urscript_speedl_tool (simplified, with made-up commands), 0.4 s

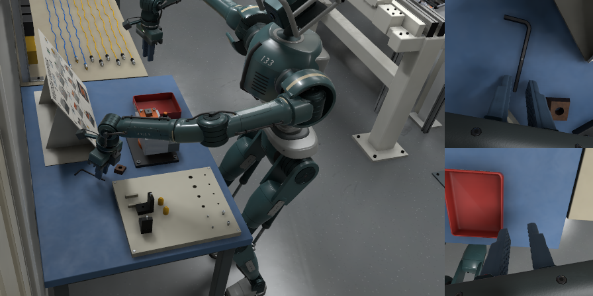R -144 991 1641, -1 100 -1, -60 0 80, 24. L -231 1144 1158, -16 98 8, 44 0 90, 20. Base. Camera 1155, 9 65 76, 99 -13 0

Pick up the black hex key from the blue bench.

right: speedl(in_tool([0.000, 0.000, 0.000, 0.00, 0.00, 0.00]), a=5)
right: rq_move(200)
left: speedl(in_tool([0.002, -0.003, 0.035, 0.00, 0.00, 0.00]), a=5)
left: rq_move(209)
set_base([0.000, 0.000, 0.000])
